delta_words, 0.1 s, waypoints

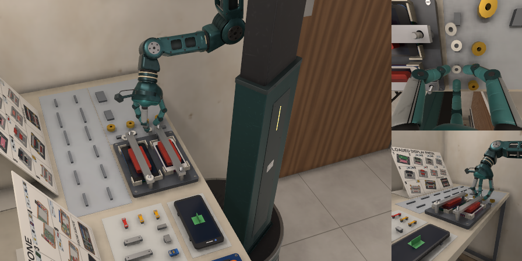R -122 994 1251, 0 100 0, 14 0 99, 30, tips 0 -23 153, 20 12 152, -20 11 153. Base. Camera 1030, 2 63 77, 100 -3 0

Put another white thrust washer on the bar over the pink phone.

R right 1 down 16 away 1 tipaway 0 open 1i499500500m501500500 B500500500
